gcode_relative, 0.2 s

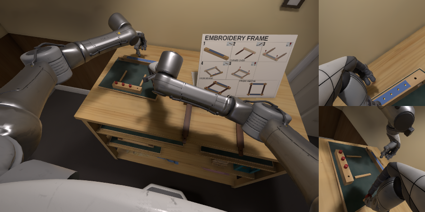R 609 154 101, 4 2 -100, 82 56 5, 0, tips 17 39 134, 17 64 135, 7 48 68, -11 45 61. L 844 290 96, 2 -10 -99, -100 8 -3, 46, tips 14 -20 134, 24 -82 135, 6 -82 135, -11 -82 131. Base. Head 13 55. Camera 128 18 632, 55 13 -82, 23 -97 0

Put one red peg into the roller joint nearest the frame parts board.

T1 G91 G1 X-1.9 Y-46.3 Z0.1 A0.0 B0.0 C0.0 S0.6
T1 M100 (middle) 0.0 1.1 -0.3
T2 G91 G1 X0.0 Y0.0 Z0.0 A0.0 B0.0 C0.0 S45.6
